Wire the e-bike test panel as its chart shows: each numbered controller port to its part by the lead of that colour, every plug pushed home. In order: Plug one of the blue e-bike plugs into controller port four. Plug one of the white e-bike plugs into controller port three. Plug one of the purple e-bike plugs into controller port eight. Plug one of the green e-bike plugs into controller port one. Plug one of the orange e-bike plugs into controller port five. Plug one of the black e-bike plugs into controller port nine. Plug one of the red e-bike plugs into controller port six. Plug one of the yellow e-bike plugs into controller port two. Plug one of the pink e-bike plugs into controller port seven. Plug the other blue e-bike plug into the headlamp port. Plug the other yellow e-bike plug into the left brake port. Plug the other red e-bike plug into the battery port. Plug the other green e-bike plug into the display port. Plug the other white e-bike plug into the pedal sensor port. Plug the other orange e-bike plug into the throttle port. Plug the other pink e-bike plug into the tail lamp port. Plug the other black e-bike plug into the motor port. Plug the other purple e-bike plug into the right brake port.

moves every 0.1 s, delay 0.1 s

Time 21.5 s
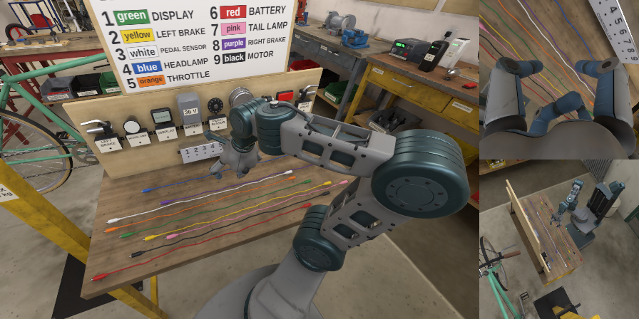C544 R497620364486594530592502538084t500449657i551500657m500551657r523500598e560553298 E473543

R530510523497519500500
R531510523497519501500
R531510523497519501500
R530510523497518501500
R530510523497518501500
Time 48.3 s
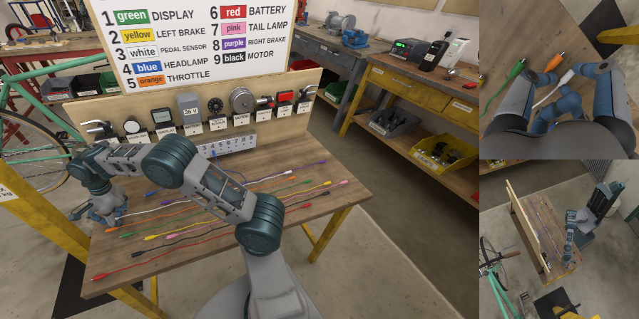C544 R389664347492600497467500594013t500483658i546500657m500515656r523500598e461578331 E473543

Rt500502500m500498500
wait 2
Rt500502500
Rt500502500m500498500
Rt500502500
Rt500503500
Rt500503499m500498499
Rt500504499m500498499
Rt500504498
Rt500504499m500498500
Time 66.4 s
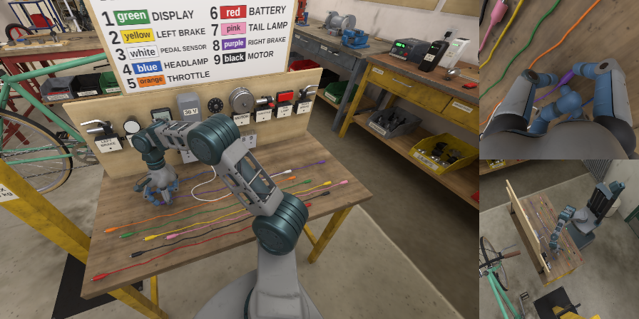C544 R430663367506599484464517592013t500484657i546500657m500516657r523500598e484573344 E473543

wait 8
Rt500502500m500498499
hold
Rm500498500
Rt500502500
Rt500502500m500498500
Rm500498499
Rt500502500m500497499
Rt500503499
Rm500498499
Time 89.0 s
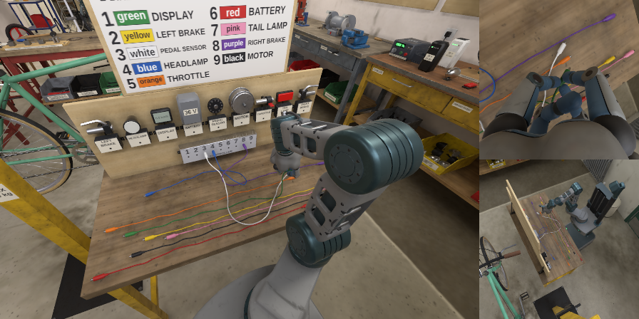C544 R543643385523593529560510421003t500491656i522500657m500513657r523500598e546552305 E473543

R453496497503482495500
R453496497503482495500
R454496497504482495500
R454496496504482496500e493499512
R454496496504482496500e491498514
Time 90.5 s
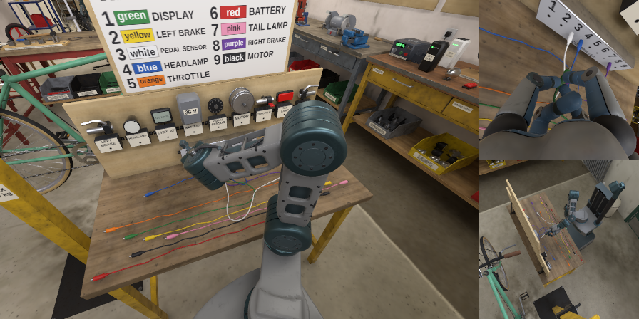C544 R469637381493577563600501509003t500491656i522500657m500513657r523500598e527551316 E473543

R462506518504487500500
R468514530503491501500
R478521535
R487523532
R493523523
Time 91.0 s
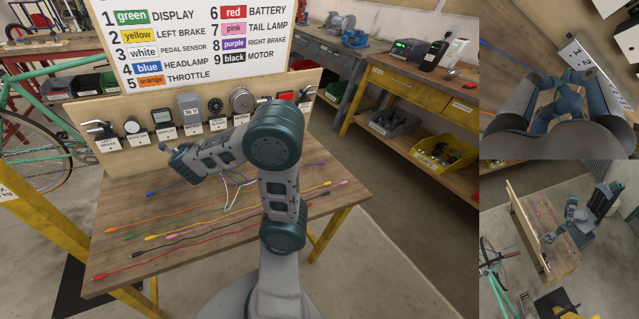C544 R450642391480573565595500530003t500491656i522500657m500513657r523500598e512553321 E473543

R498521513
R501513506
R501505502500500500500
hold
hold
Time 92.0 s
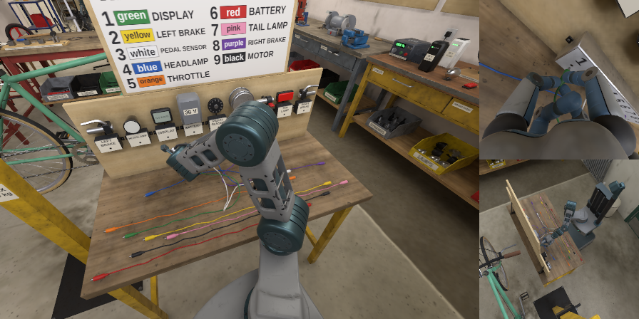C544 R447650401480571567596500528003t500491656i522500657m500513657r523500598e503557327 E473543

R498500504
hold
R500500501
hold
hold
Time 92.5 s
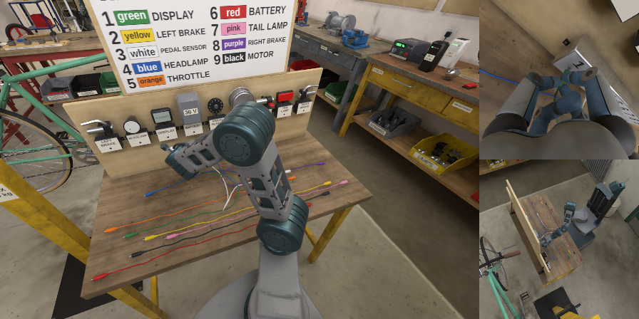C544 R446650402481571568596500527002t500491656i522500657m500513657r523500598e501557327 E473543

R500501502i501500500
R499501504
R498501506
R498500506
R498500507
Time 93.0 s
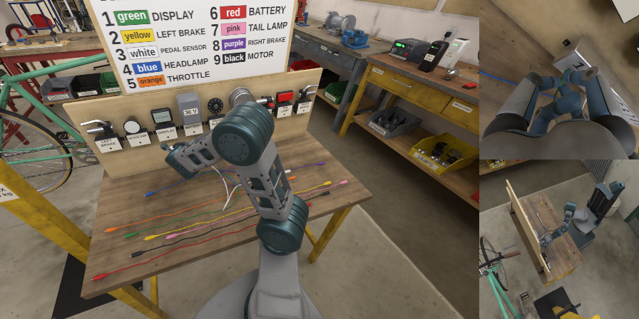C544 R446650403481571568596500527002t500492656i522500657m500513657r523500598e501558328 E473543

R497500508i500500501
R498500509
R498499510
Ri499500499
hold
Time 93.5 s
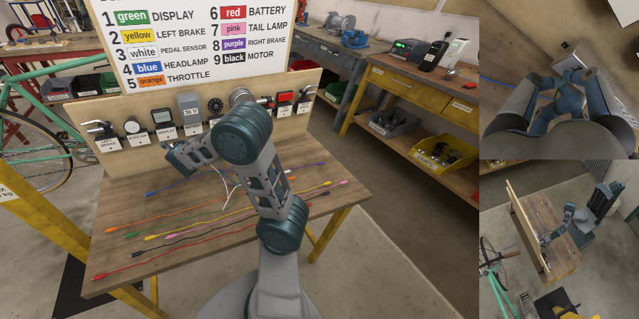C543 R445650405481571567596500528002t500492656i522500658m500513657r523500598e500558329 E473543

hold
R500500502i499500499
R502500498
R503500495
R503500491
R503499489i501500501
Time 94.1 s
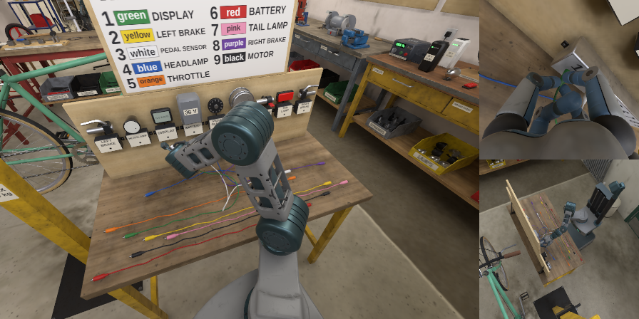C544 R446650404481571568596500527003t500491656i522500657m500513657r523500598e501558328 E473543

R503500489
R502500493
hold
hold
hold
Rt500492501i507500499m500503501
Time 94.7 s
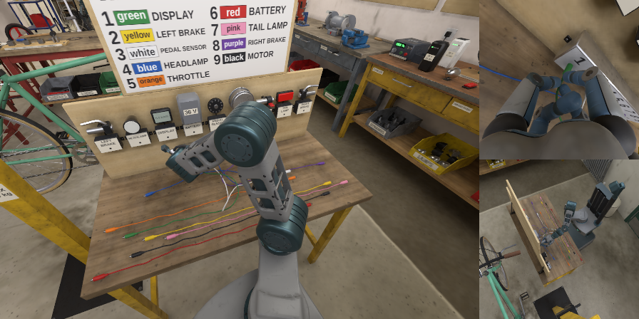C544 R447650400481571568596500527002t500492656i523500658m500512657r523500598e502557326 E473543

hold
Ri508500499
Ri510500500m500502500
Ri511500500
Ri512500501
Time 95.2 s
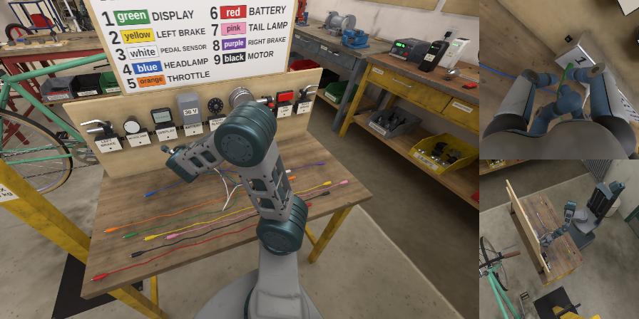C544 R447650400481571568596500527013t500484657i533500657m500515658r523500598e502557326 E473543

Ri511500500
hold
Ri504500500
hold
hold
R501490494499499500500
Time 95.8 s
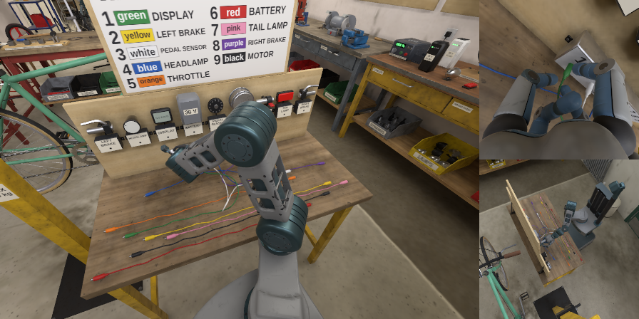C544 R447650400481571568596500527013t500484657i545500657m500516657r523500598e502557326 E473543

R501480487499497500500
R496478480497492499500
R489485476494487498500
R483493477493484497500
R481498479493483496500
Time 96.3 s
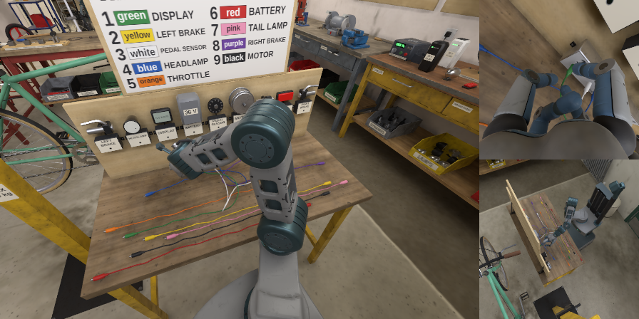C544 R445643392474574562593500538013t500484657i545500657m500516657r523500598e511554322 E473543

R480501480493482495500
R479501480493482496500
R479501480493482496500
R480501480493483495500
R479501480494483494500
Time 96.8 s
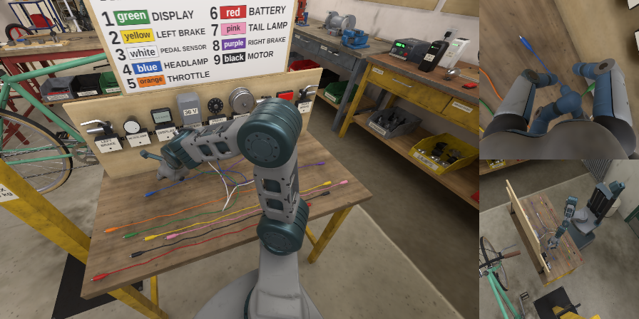C544 R434643381464583543576500565013t500484657i545500657m500516657r523500598e512553323 E473543

R479501479495482494500
R479501479495482494500
R479501480495482494500
R478501480496482494500e483507508
R478502480496483493500
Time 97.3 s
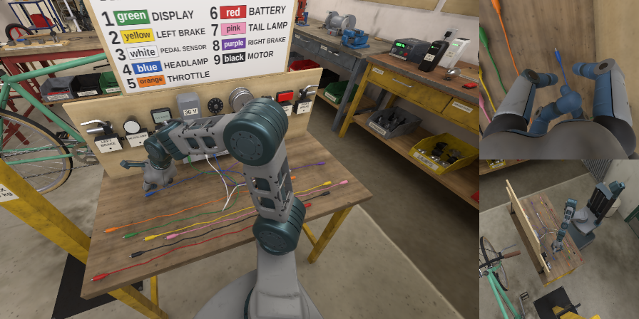C544 R423643369463590523551499586013t500484657i545500657m500516657r523500598e506555325 E473543

R479502479496483493500
R477502479497482493500
R478501480498483493500
R478501479498483493500
R477501479499482493500
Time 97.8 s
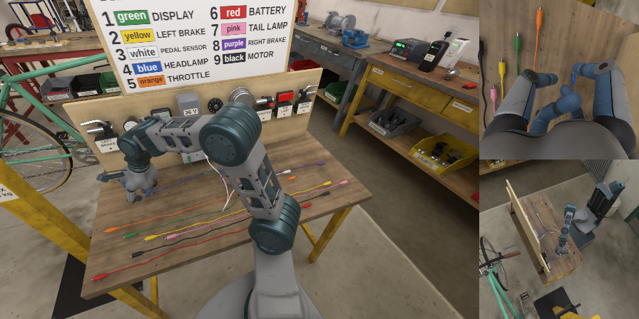C544 R412644358471595507522500598013t500484657i545500657m500516657r523500598e494558328 E473543

R478502479499482492500
R478502478500483492500
R477502478500483492500
R477502478501483493500
R478504479501483493500
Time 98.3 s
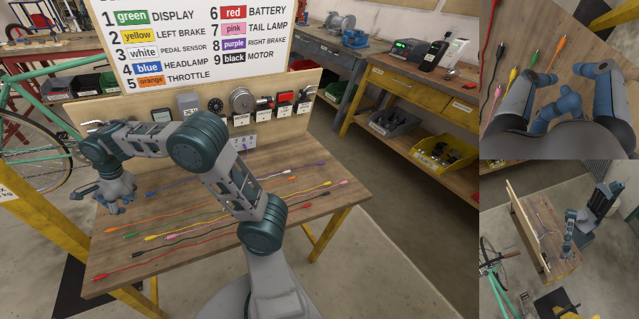C544 R400645347484599498489500599013t500484657i545500657m500516657r523500598e477563328 E473543

R482513482502486494500
R485522486502490495500
R491526492501494498500
R496524497
R500515500
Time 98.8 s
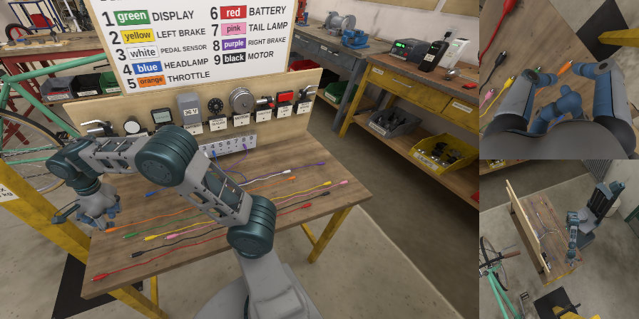C544 R392653338494600498467500595013t500484657i545500657m500516657r523500598e463569325 E473543

hold
hold
hold
hold
R499502500498500498500
R499505501496500496500
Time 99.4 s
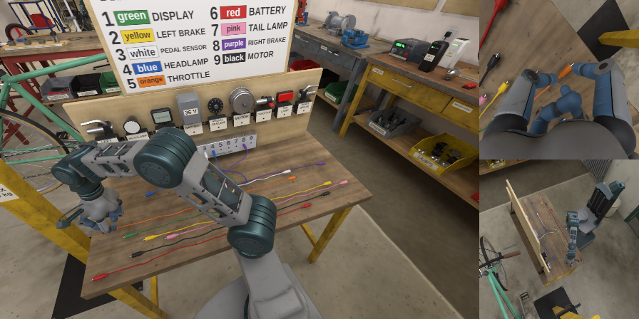C544 R391657338494600498467500594013t500484657i545500657m500516657r523500598e463570325 E473543

R499507502494500495500
R499507502494500495500
R499508501496500496500
R499510500497500497500
R500509500
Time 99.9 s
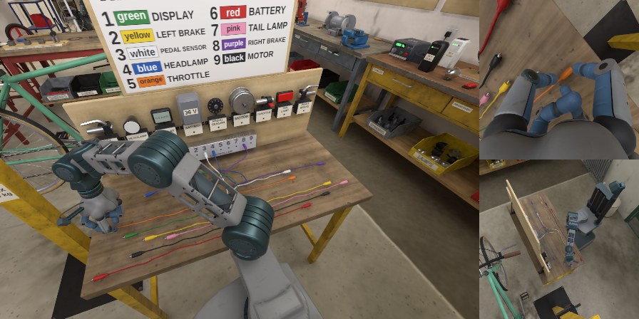C544 R391661339502599490467510594013t500484657i545500657m500516657r523500598e457575328 E473543

R501508501
R501505500
Re501505502
hold
hold
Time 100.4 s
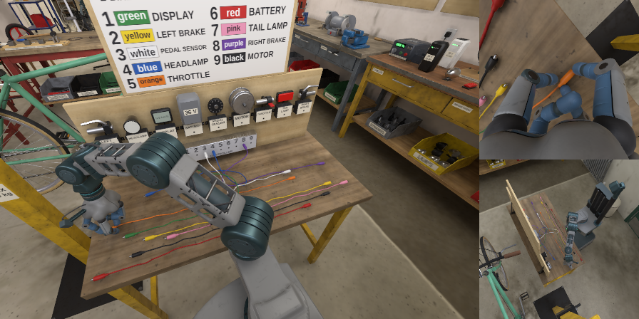C544 R391664339503599488468512594013t500484657i546500657m500516657r523500598e455577330 E473543

hold
hold
hold
hold
hold
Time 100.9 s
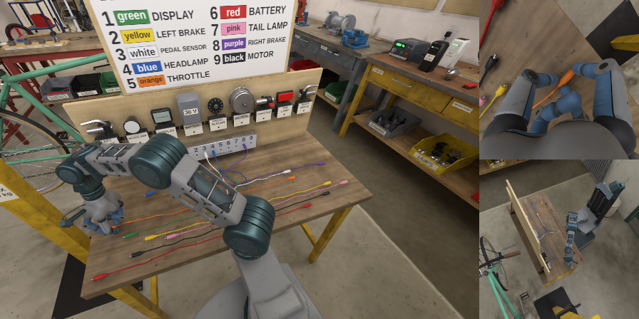C544 R391664338503599488468512594013t500484657i546500657m500516657r523500598e456577330 E473543

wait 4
R500500500500500501500
hold
hold
R500501500499500500500
hold
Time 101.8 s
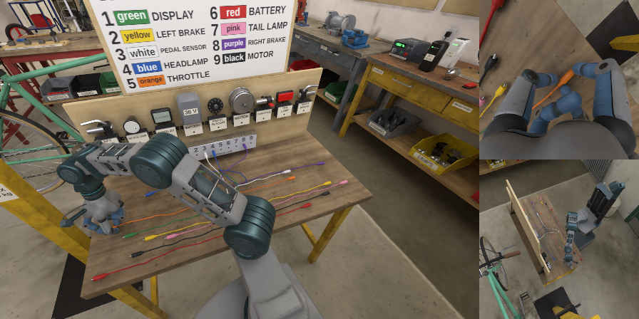C544 R391664338502599488467512594013t500484657i546500657m500516657r523500598e456577330 E473543

R500500500500500500500
hold
hold
hold
hold
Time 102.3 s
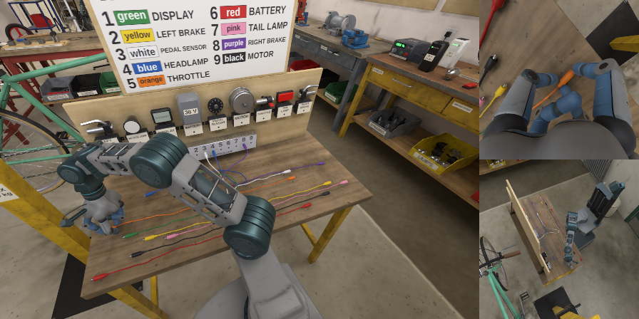C544 R391664338501599488467512594013t500484657i546500657m500516657r523500598e456577330 E473543

R500500500500500501500
hold
hold
hold
hold
hold
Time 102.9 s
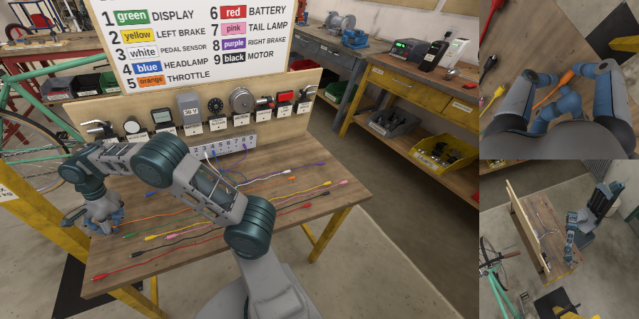C544 R391664338500599488467512594013t500484657i545500657m500516657r523500598e457577330 E473543

hold
Rt500502500m500498500
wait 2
Rt500502500m500497499
Rt500502500m500497499
Rm500497499
Rt500502500m500497499
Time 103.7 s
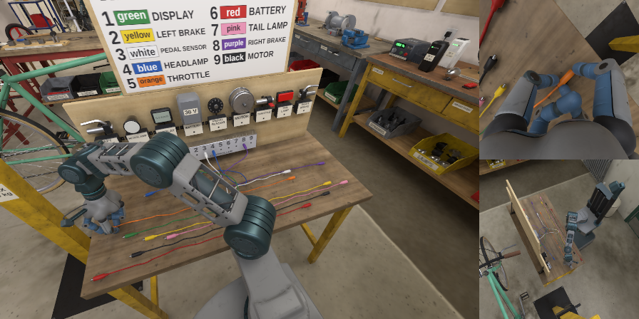C544 R391664338501599488467512594007t500487657i545500657m500513657r523500598e457577330 E473543

Rt500503500m500497499
Rt500503499m500497498
Rt500504499m500496498
Rt500504498
hold
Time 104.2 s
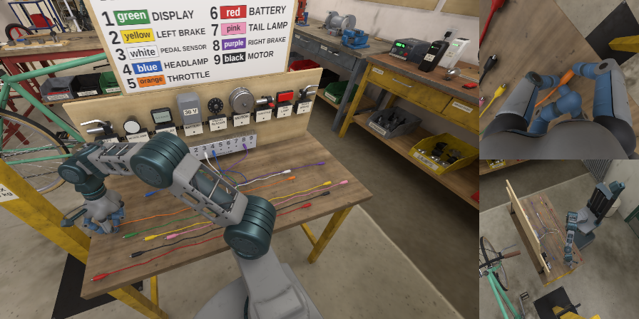C544 R391664338501599488467512594003t500489657i546500657m500511656r523500598e457577330 E473543

hold
R501499500
R501497500
R501494501499501503500
R500491502498501505500
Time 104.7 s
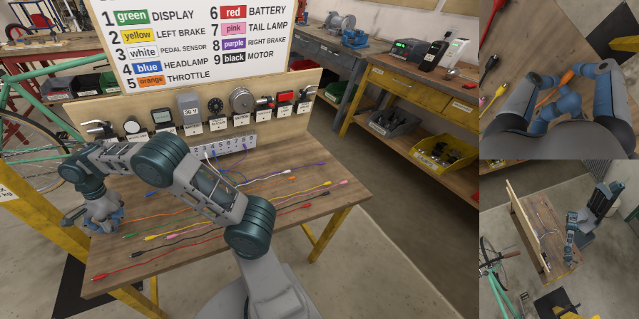C544 R391663338500599487467512594003t500490657i546500657m500511656r523500598e457576330 E473543

R502489502497501507500
R501488502496501509500
R502487502496501510500
R502487503497501509500
R501489502497501508500
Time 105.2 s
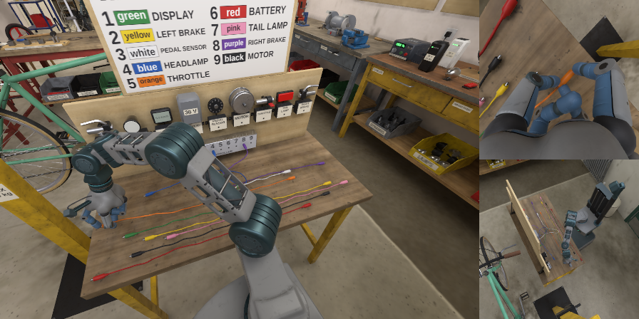C544 R391657339485597482468512594003t500490657i546500657m500511656r523500598e465572332 E473543

R501492501497501506500
R501495502498501504500
hold
hold
hold
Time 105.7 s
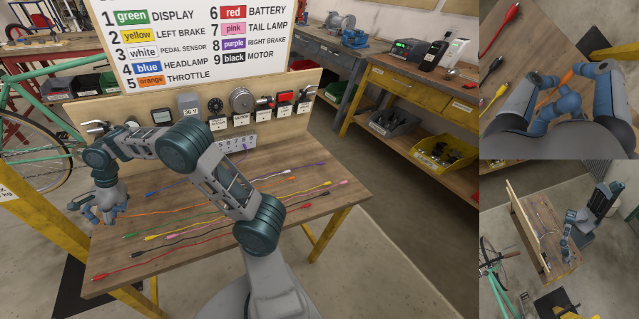C544 R391654340478595480468512594003t500490657i546500657m500511656r523500598e470570334 E473543

hold
Ri489500500
Ri493500502
Ri493500502
Ri493500502
Ri493500502
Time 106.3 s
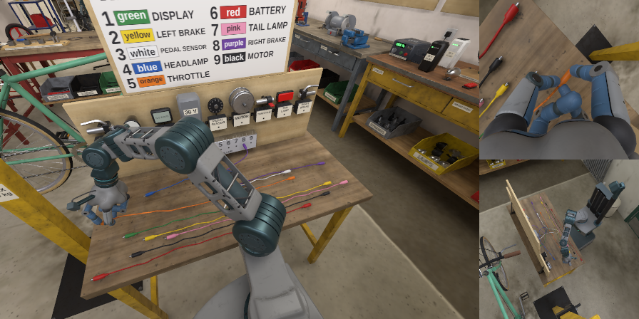C544 R391654340478595480468512594003t500490657i539500659m500511656r523500598e470570334 E473543

Ri493500501
Ri491500500
hold
hold
hold
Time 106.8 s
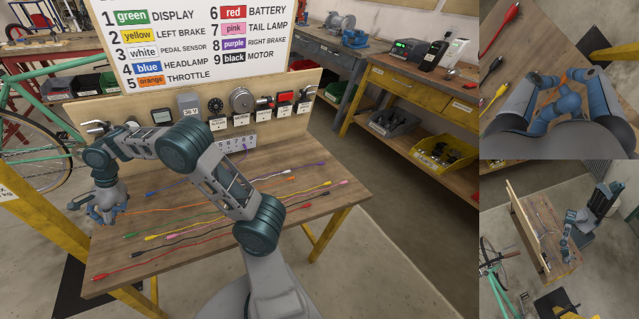C544 R391654340478595480468512594003t500490657i530500660m500511656r523500598e470570334 E473543

hold
hold
R500498500
R504490503
R509481506500502501500
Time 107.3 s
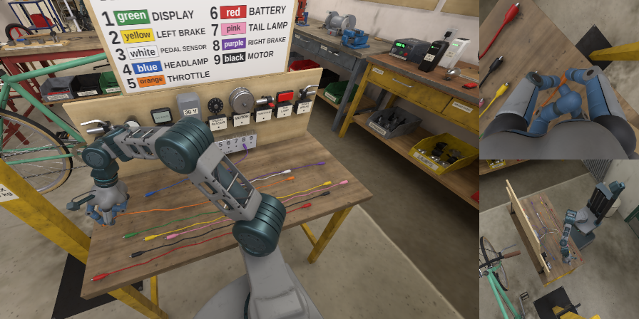C544 R392653340478595480468512594003t500490657i528500660m500511656r523500598e470570334 E473543

R521478513500507502500
R531481517500513503500
R537487520500516505500
R538493519500517505500
R538496519501517505500
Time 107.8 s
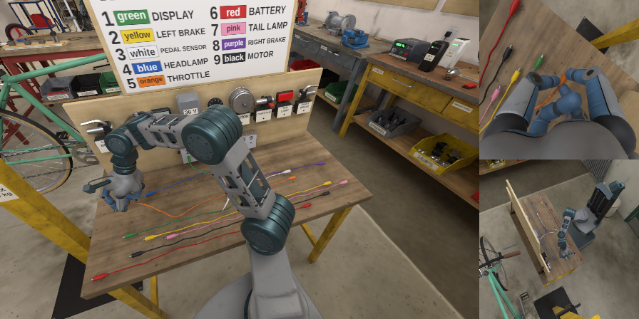C544 R405644348468594485486511598003t500490657i528500660m500511656r523500598e486562333 E473543

R538496519501517505500
R538496519501518505500
R537496519502518504500
R537497518502517504500
R538496518503517504500
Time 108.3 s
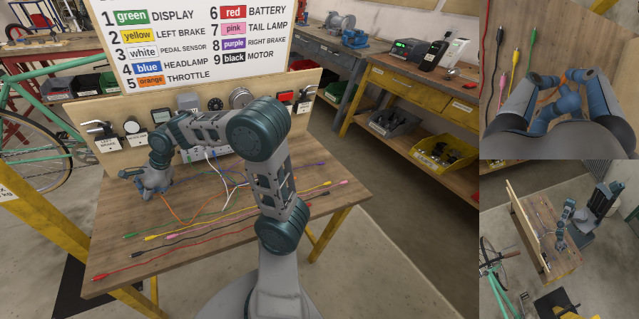C544 R424642358457590500517508598003t500490657i528500660m500511656r523500598e508555328 E473543

R538496519503518504500
R537496519503518504500
R537497519503517504500
R537497519504517504500
R536496518504518504500
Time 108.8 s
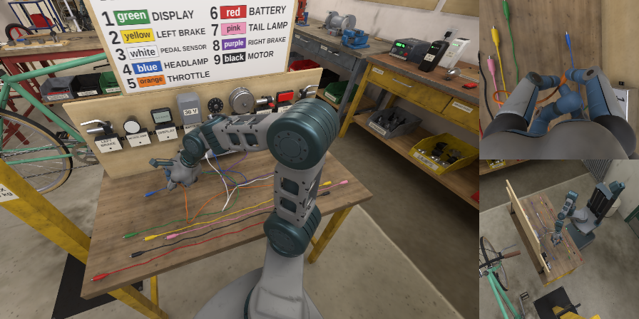C544 R444640369453586519547506588003t500490657i528500660m500511656r523500598e526552320 E473543

R536496518504518503500
R536496518505517503500
R537497519505517503500
R537497519505518502500e520500490
R536496519505518502500e518500492
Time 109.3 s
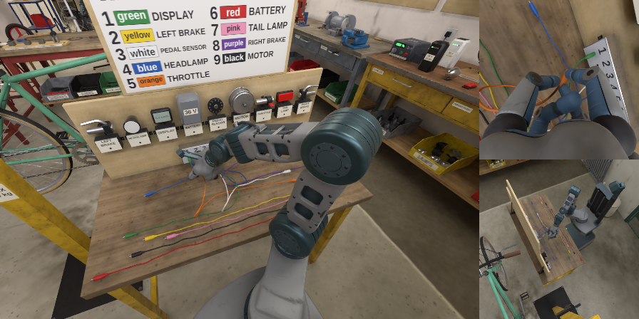C544 R464638379457581540572503569003t500490657i528500660m500511656r523500598e539552311 E473543

R536496518505517502500e516500493
R535497519505518501500
R535498521505518501500
R531500526506517501500
R518507535505513500500
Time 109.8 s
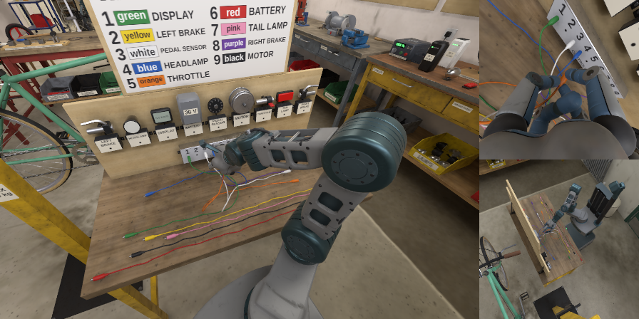C544 R483637390471575559590501543003t500490657i528500660m500511656r523500598e546552308 E473543

R503515541503508500500
R493522539e471506533
R491524530
R494523519
R494520512
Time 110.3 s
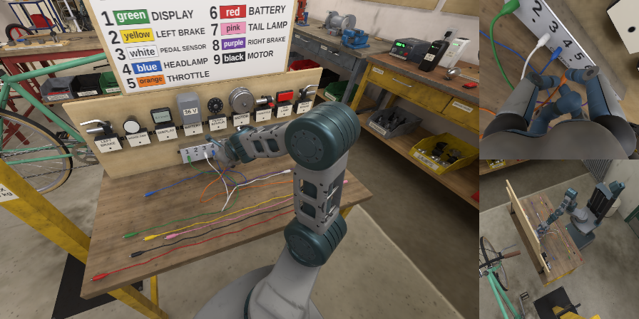C544 R484645408477573565594500533003t500490657i528500660m500511656r523500598e534553320 E473543

R496513505
hold
hold
hold
hold
R499500504499500500500
